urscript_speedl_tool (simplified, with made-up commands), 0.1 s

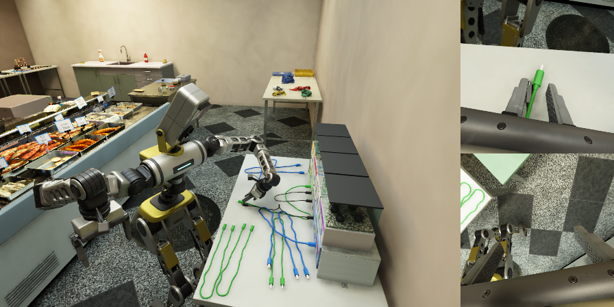R -343 548 527, 0 100 0, -66 0 -75, 110. L 70 865 1173, -61 74 27, 40 0 92, 29. Base. Camera 911, -1 45 89, 100 2 0

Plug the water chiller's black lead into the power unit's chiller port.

right: speedl(in_tool([0.000, 0.000, 0.000, 0.00, 0.00, 0.00]), a=5)
right: rq_move(0)
left: speedl(in_tool([-0.007, 0.004, 0.097, -0.22, 0.00, 0.25]), a=5)
left: rq_move(187)
set_base([0.000, 0.000, 0.00])
